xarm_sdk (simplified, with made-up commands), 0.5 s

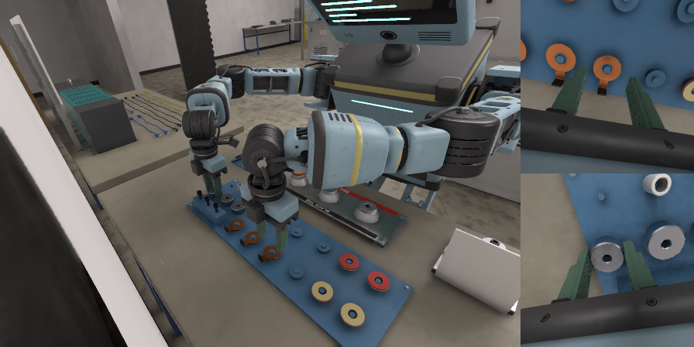R 582 -271 903, -1 -1 -100, 2 100 -1, 38. L 624 11 939, 0 0 -100, 1 100 0, 48. Base. Camera 882 293 1347, -55 -64 -54, -72 69 -7
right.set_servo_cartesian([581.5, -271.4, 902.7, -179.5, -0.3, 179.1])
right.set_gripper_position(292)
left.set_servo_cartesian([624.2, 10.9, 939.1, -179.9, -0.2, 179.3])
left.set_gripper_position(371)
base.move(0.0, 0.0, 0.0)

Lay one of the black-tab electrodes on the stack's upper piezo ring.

right.set_servo_cartesian([581.6, -271.4, 902.5, -179.5, -0.3, 179.0])
right.set_gripper_position(226)
left.set_servo_cartesian([624.9, 10.8, 905.8, -179.9, -0.3, 178.8])
base.move(-0.1, -0.2, 0.0)
